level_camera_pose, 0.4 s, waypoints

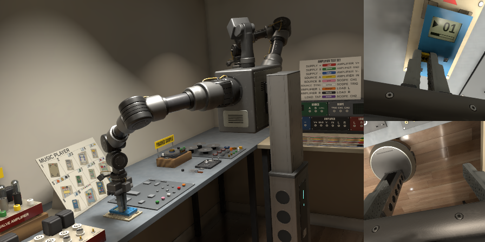R 340 187 2249, 0 100 0, 55 0 84, 110. L -301 587 1468, 0 100 0, 51 0 86, 11. Base. Camera 623, -2 16 99, 100 9 0
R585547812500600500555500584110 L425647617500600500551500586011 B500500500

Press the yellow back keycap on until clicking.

L425650617500600500551500586006
